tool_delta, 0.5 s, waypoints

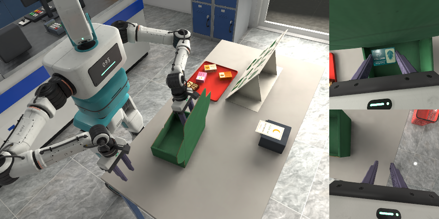R -263 896 437, 15 98 -8, -47 0 -88, 40. L 21 913 698, 21 97 -11, -46 0 -89, 72. Base. Camera 1818, -9 75 65, 99 12 0

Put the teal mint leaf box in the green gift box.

R500500500 L484499565500500500487 B500500500
